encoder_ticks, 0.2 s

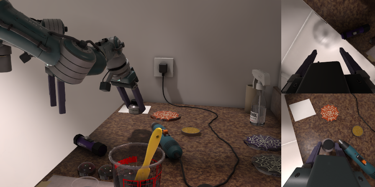R joints 51 23 -60 83 39 -70 30, 475 -82 86, 47 17 -87, 35 -94 0, 46. L joints 66 8 -85 107 68 -98 96, 241 -15 106, 0 0 -100, 0 -100 0, 80. Torso joints 699. Camera 0 -880 359, 51 82 -24, 85 -53 0
2630,2311,1368,2994,2490,1250,2385,46,2799,2140,1083,3266,2817,931,3143,80,699

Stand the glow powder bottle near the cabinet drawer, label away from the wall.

2668,2202,1340,2776,2605,1375,2109,36,2799,2141,1083,3266,2817,931,3143,80,699
